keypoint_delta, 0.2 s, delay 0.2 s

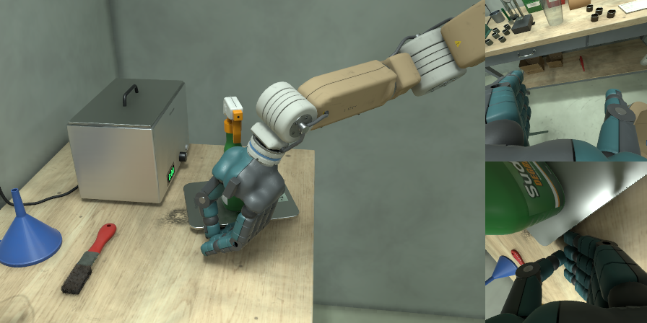R -47 539 723, -42 91 6, 78 39 -49, 0, tips 0 -12 180, 43 6 183, 14 6 183, -14 6 183, -43 6 183. L 431 459 -78, -79 61 6, 20 17 97, 156, tips 0 97 180, 43 -93 183, 14 -93 183, -14 -93 183, -43 -93 183. Camera 573, 0 48 88, 100 1 0

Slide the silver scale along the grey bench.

R498491486478488512517509488t500480502i500524502m500523502r500523502l500524502 L500500500500500500501500500
